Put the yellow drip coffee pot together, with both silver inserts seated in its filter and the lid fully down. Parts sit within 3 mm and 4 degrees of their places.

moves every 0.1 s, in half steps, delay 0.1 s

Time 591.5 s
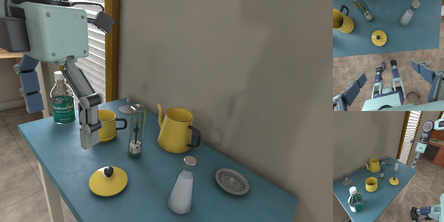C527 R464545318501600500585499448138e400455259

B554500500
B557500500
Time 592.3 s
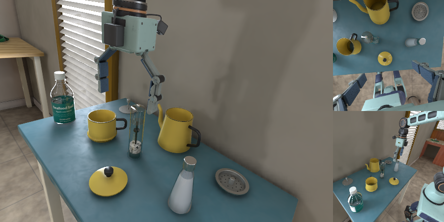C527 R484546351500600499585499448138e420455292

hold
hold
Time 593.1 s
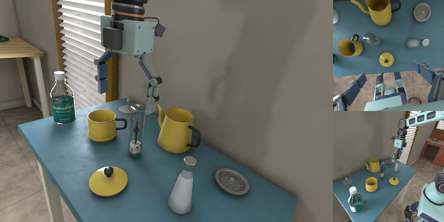C527 R483548353501600500585500448138e420455294

R455552573512502492500
R445554577515502490500
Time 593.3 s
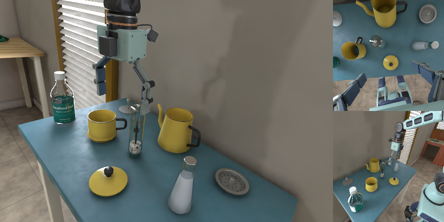C527 R480553360503600503585499447138e421456296

R440554576515504490500
R439550571516504492500
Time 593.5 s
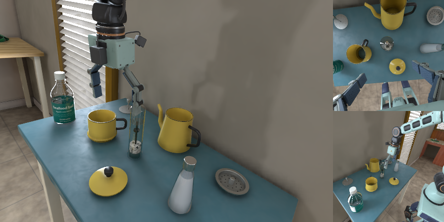C527 R474559369506600508585499447138e420456298

R439550571516502492500
R439550571515502490500
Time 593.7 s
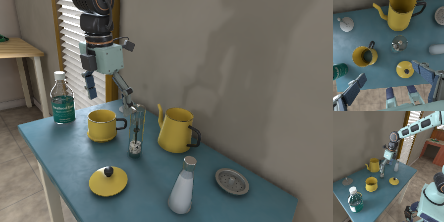C527 R465566378510598514584499445138e419456299

R445552577515502490500
R456552582514502493500
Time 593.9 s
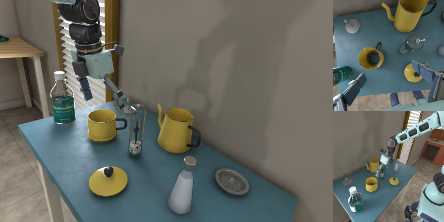C527 R458571386514597519583499444138e419457302

R474550584514502493500
R489546582512502492500
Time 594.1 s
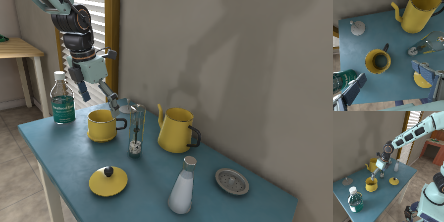C527 R454577395516596524583500444138e418458309

R495538565508500494500
R499526546
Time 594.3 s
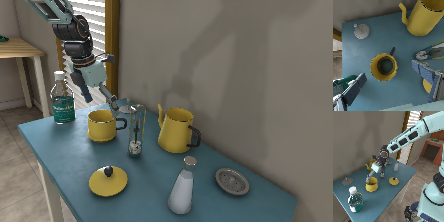C527 R453582403519594527582500443138e418460316

R500512522
R500504507
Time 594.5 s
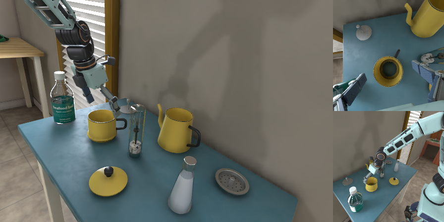C527 R453584407520594528582500443138e418463321

hold
hold
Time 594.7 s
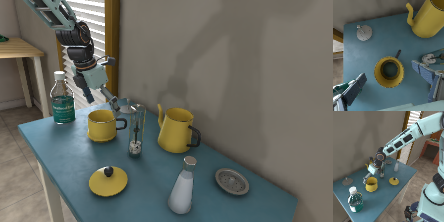C527 R452584408519594528583500444138e418463322

hold
hold
hold
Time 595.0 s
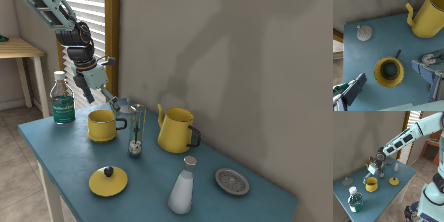C527 R452584408519594528583500444138e418463322

R501498497
hold
hold
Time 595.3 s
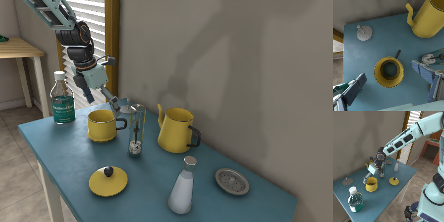C527 R452584407519594529583500444138e418463322

hold
R497520499
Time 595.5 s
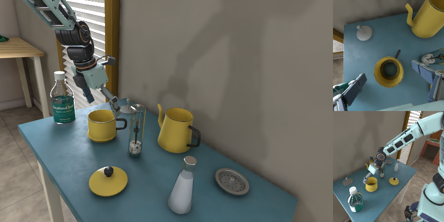C527 R453584407519594529583500444138e418463322

R494540502500500500489
R494552502
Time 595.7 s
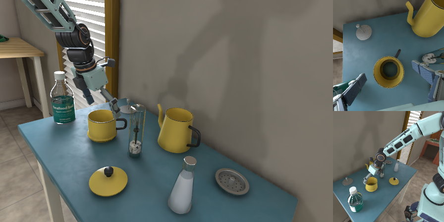C527 R452585407519594529583500444138e418463323

R497552499500500500480
R502540499
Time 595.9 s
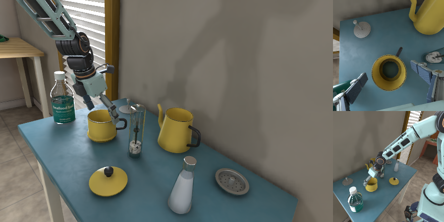C527 R451592407519594528583500444128e418465326

R500528500
R500514500
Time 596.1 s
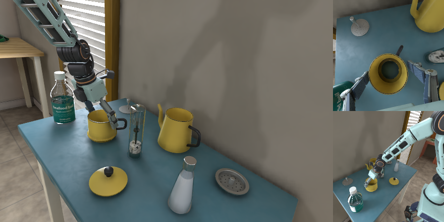C527 R452596407519594528583500444118e419467329

hold
hold
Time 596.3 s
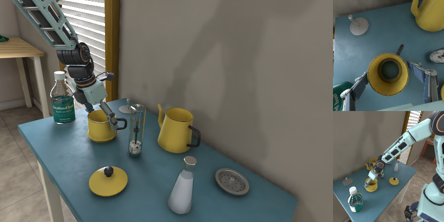C527 R452598407519594528583500444118e419467330

R500500500500500500460
R500500500500500500460
R500500500500500500460
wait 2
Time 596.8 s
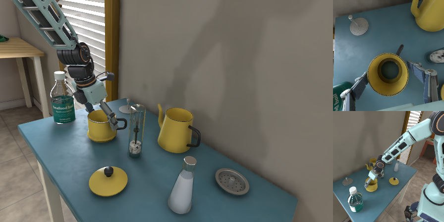C527 R452598407519594528583500444118e419467330

hold
R500500500500500500460
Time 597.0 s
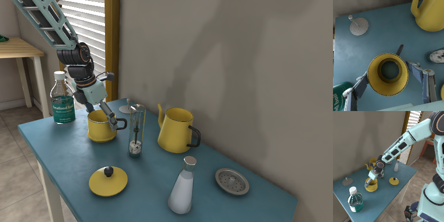C527 R452598407519594528583500444107e419467330

R500500500500500500460
R500500500500500500490
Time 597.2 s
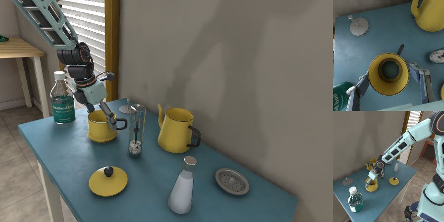C527 R452598407519594528583500444103e419467330

R500500500500500500490
R500490500500500500490
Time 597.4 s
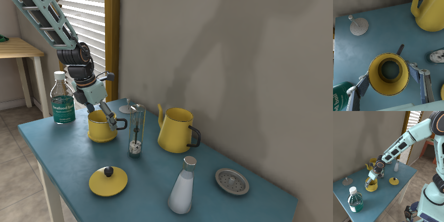C527 R452598407519594528583500444103e419467330

R500472500
R509448506500504500500
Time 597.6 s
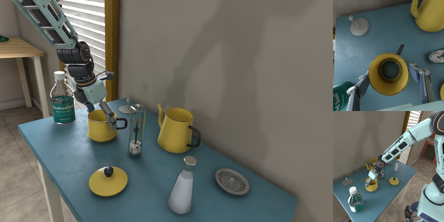C527 R452596407519594528583500444102e419467330

R523426513500512500500
R539418522500522500500
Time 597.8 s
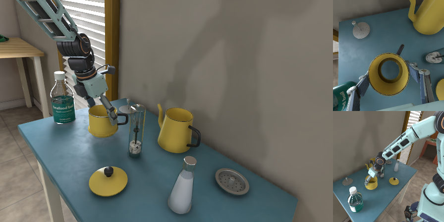C527 R452592408520594528582500443102e419465327

R550420525500530500500
R562428524500534500500
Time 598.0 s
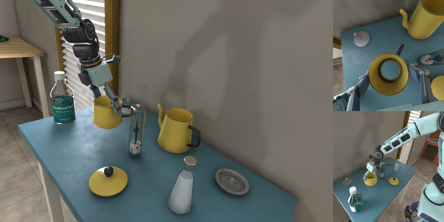C527 R458581411522594526575500434102e418464325

R569436521502536499500
R574442518502536499500
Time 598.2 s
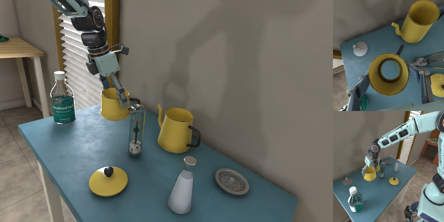C527 R465573413525594522566500425102e418464325

R581446514502536499500
R587450507500536500500
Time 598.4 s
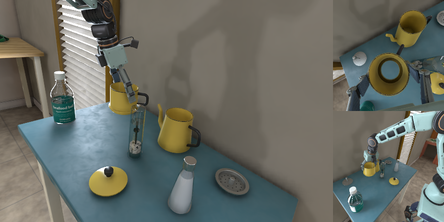C527 R471568415528594520558500418102e419466327

R589458501500536500500
R592466494501536497500
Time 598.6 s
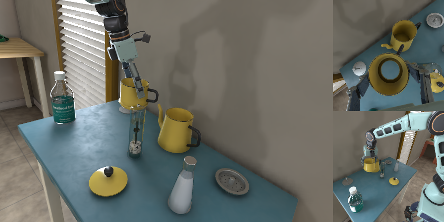C527 R482562416530594515543500410102e422468330

R593474489501536497500
R595480485501536497500
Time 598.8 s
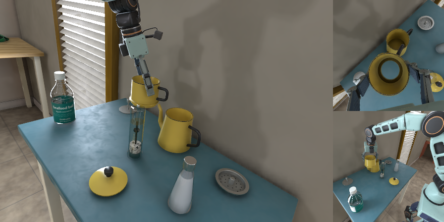C527 R493558415533594510530500405102e425470334

R597488484500536500500
R596498482500534500500
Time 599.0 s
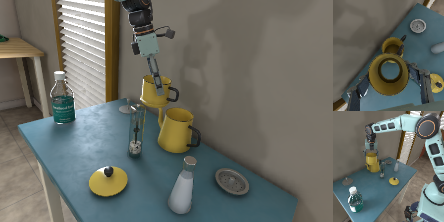C527 R503556414534594506517500401102e428473338

R596506482502530499500
R582508486501522497500
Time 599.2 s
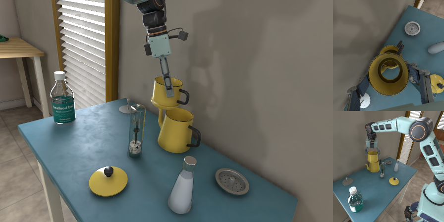C527 R514557412534594501504500400102e434478342

R561508491
R537506495
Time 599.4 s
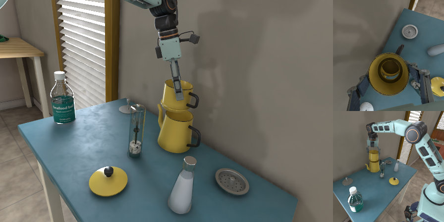C527 R522558410534594499497500400102e439483345

R515504497502500499500
hold
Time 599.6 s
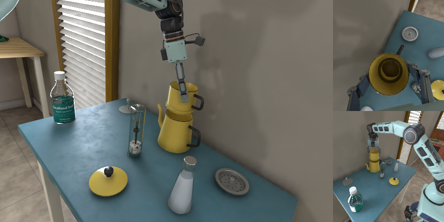C527 R525559410534594499497500400102e442485345

hold
R498498501
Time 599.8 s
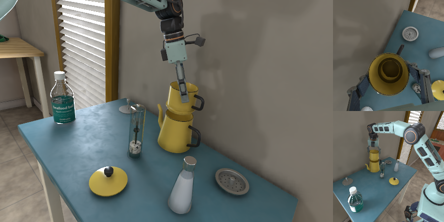C527 R525559410535594500497501400102e442485345

R502506499
R503520498
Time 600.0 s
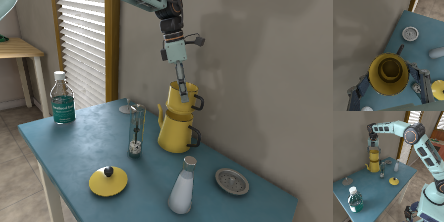C527 R525559410535594500497501400102e442485345

R503530498
R500530500
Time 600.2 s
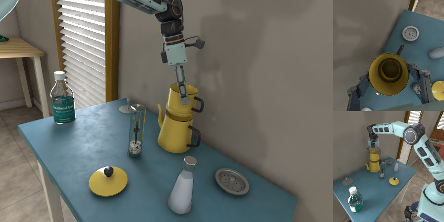C527 R526561410534594499497501400102e442485345

R498526501
R500522500
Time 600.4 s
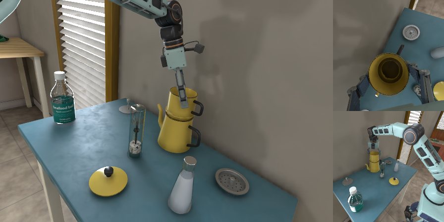C527 R526564410534594499497501400102e442486346

R500516500
hold
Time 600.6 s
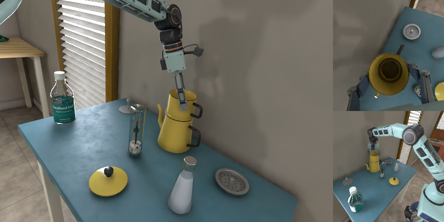C527 R526567410535594499497501400102e442486346

hold
R500502500
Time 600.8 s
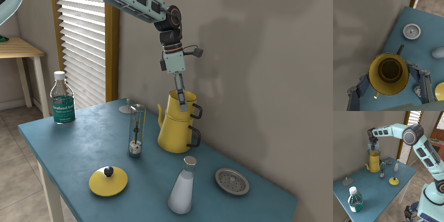C527 R525567410535594499497500400102e442486347

hold
R500502500500502500525
hold
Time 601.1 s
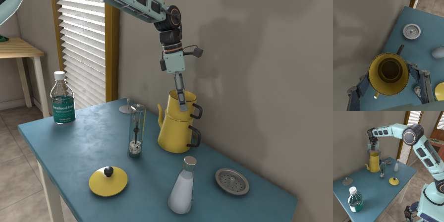C527 R525567410535594499497500400102e442486347

hold
hold
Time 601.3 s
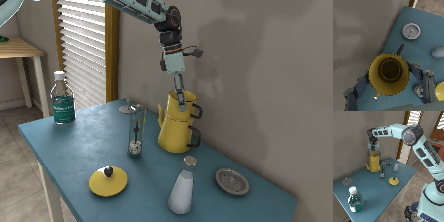C527 R525568410535594499496500400117e442487347

hold
hold
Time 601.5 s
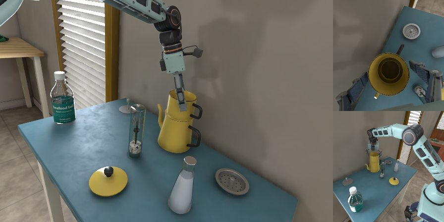C527 R525567410535594499496500400128e442487347

R500490500
R500472500
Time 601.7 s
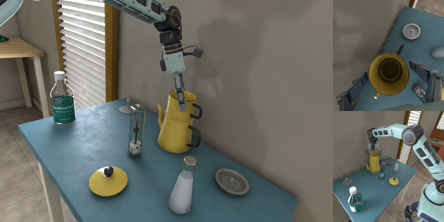C527 R525567410535594499496500400128e442486347

R498448501
R496430505500498500500
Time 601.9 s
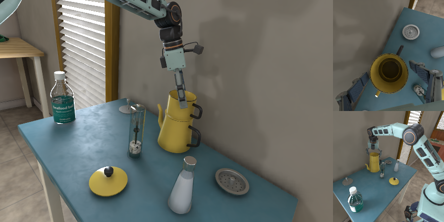C527 R525563410535594499496500400128e442486346

R479432516500494500500
R457446536500486500500
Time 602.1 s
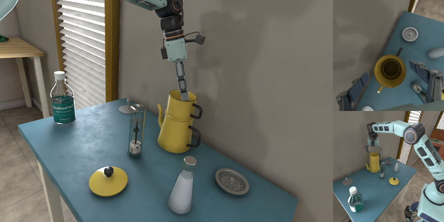C527 R525555410535594499497500400127e442485345

R436468555500476500485
R424490567500468500500
